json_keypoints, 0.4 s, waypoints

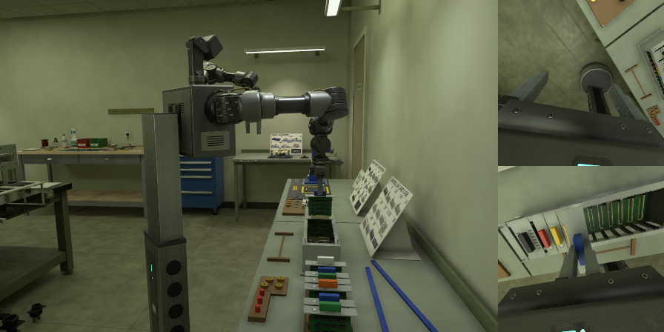R 519 -214 240, 0 0 -100, -62 -78 0, 13. L 520 360 478, 0 0 -100, 0 -100 0, 110. Base. Camera -549 -1492 605, 48 86 -15, 87 -49 -2
{"right": {"points": [519.5, -214.6, 360.1, 529.7, -201.5, 240.1, 509.0, -227.4, 240.1]}, "left": {"points": [520.2, 360.1, 598.1, 520.3, 295.2, 478.1, 520.2, 425.2, 478.2]}, "base": [0.0, 0.0, 0.000]}

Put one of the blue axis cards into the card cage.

{"right": {"points": [518.0, -213.7, 304.3, 524.4, -205.8, 184.3, 511.8, -221.6, 184.3]}, "left": {"points": [520.4, 361.6, 597.7, 520.4, 296.6, 477.7, 520.3, 426.6, 477.7]}}
